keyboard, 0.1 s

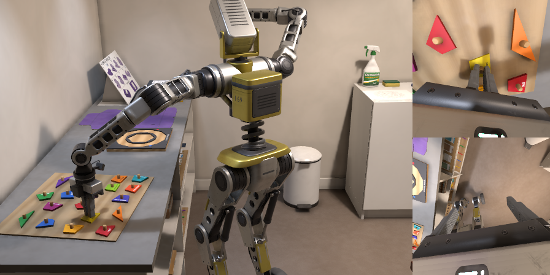R 129 439 2254, 0 100 0, 83 0 56, 110. L -409 765 1372, 0 100 0, 80 0 -60, 10. Base. Camera 794, -1 35 94, 100 3 0

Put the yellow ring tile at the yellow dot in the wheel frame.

L> r9 w1 x10
